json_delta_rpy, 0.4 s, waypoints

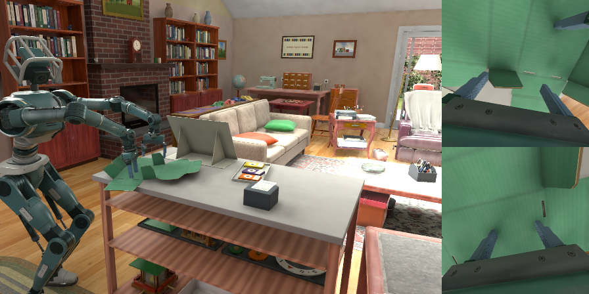R 529 -34 16, 10 0 -99, 2 -100 0, 80. L 598 136 67, -5 1 -100, -100 2 5, 110. Base. Camera 1056 -1677 608, -4 97 -26, 100 5 2

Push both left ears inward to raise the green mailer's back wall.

{"right": {"position": {"x": -0.2, "y": -0.5, "z": -18.0}, "rotation": {"roll": 0.2, "pitch": 0.0, "yaw": 0.1}}, "left": {"position": {"x": -24.5, "y": -0.1, "z": 19.5}, "rotation": {"roll": 0.0, "pitch": 2.8, "yaw": 0.1}}, "base": {"forward": -0.2, "left": 0.1, "turn_left": 0.0}}
